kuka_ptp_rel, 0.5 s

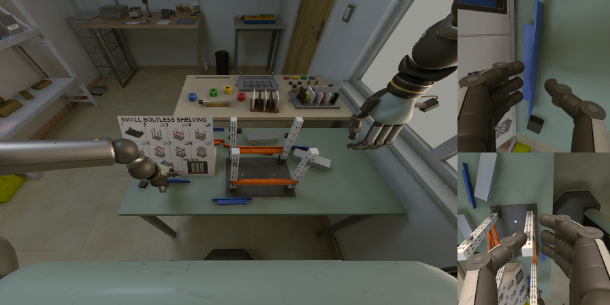R joints 158 55 -142 117 -84 33 -45, 431 -367 1120, -1 -1 -100, -100 -2 1, 16, tips 0 -18 144, 23 16 146, 0 16 146, -23 16 147. L joints 91 58 -121 119 -52 -30 144, 477 283 796, 32 1 -95, -95 0 -32, 27, tips 0 23 145, 23 -21 146, 0 -22 147, -23 -21 147. Torso joints 724. Base. Head 0 52. Camera 130 0 1444, 62 0 -79, 0 -100 0

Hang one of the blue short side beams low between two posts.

R: GRIP(16.5)
L: PTP_REL {A1 -2.14, A2 -0.95, A3 0.03, A4 -2.66, A5 2.73, A6 0.16, A7 -2.07}
L: GRIP(15.2)
L: SET_thumb({thumb_x 0.0, thumb_y -6.3, thumb_z 0.7})
L: SET_index({index_x 0.0, index_y 5.4, index_z -0.1})
L: SET_middle({middle_x 0.0, middle_y 6.4, middle_z 0.0})
L: SET_ring({ring_x 0.0, ring_y 6.3, ring_z 0.0})
